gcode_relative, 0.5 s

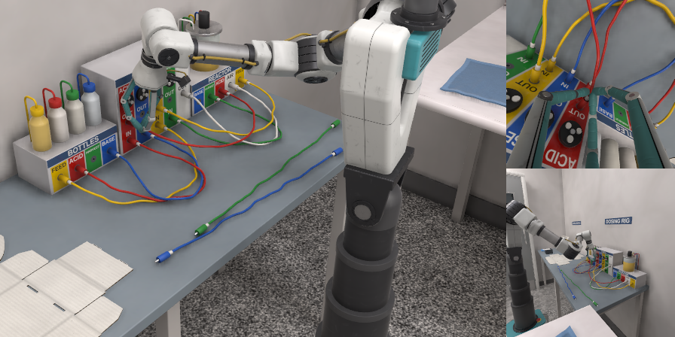R 665 -183 876, 28 -5 -96, 11 99 -2, 1, tips 0 -8 200, 8 4 200, 2 4 196. Base. Camera -275 1092 1795, 37 -75 -55, -89 -46 3

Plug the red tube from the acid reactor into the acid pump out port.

G91 G1 X0.4 Y0.2 Z0.2 A0.0 B0.0 C0.0 S0.0
M100 (thumb) 0.0 -5.9 1.8
M100 (index) 7.2 4.2 3.4
M100 (middle) -7.0 3.9 2.8
